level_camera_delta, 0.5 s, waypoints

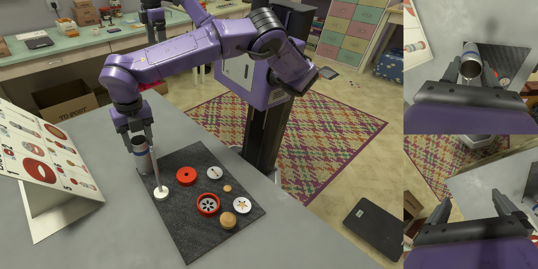R -170 301 856, 0 100 0, 52 0 -85, 94. L -182 441 467, 0 100 0, 89 0 45, 48. Base. Camera 561, -1 66 75, 100 1 0

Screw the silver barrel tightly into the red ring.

R500500500 L510480498500494500490
